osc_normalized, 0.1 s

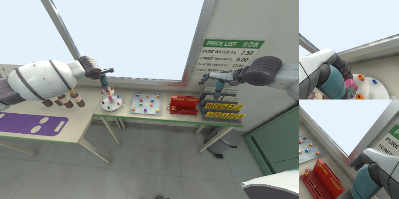R 569 -438 265, 10 2 -99, 98 15 10, 119, tips 21 -14 152, 30 130 154, 6 130 155. L 779 219 201, -1 1 -100, -98 -22 1, 19, tips 23 -38 153, 30 -78 155, 6 -77 154. Base. Camera 173 -12 679, 67 -10 -74, -15 -99 0

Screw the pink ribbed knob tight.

[0.000, 0.000, 0.000, 0.000, 0.000, 0.000, -1.00, 0.000, 0.000, 0.000, 0.000, 0.000, 0.000, 0.000, 0.000, 0.000, 0.000, 0.000, 0.000, -0.004, -0.004, -0.227, 0.92, 0.000, 0.000, 0.000, 0.000, 0.000, 0.000, 0.000, 0.000, 0.000, 0.000, 0.000, 0.000]
